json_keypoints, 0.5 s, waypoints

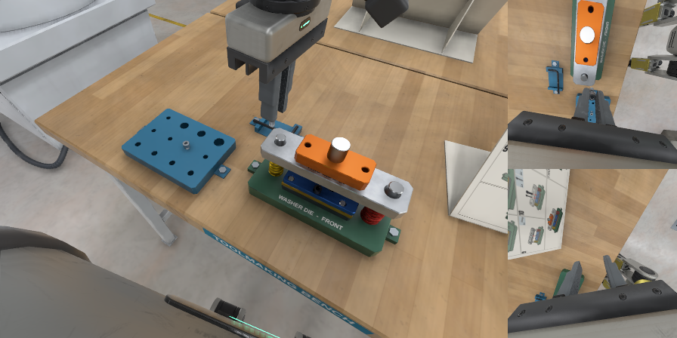R 280 -300 217, 1 0 -100, -91 -42 -1, 41. L 353 87 191, 0 0 -100, -96 29 0, 12. Base. Head 20 54. Camera 108 25 403, 55 20 -81, 34 -94 0
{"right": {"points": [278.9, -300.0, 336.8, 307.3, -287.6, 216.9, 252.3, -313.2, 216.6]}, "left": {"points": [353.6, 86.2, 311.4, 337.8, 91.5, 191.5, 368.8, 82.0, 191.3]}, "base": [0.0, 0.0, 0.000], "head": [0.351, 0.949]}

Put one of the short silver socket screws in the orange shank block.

{"right": {"points": [278.9, -300.2, 337.0, 307.3, -287.6, 217.2, 252.3, -313.2, 216.9]}, "left": {"points": [348.0, -44.1, 315.8, 338.4, -41.4, 195.8, 357.4, -48.7, 195.9]}, "base": [0.0, 0.0, -0.001]}
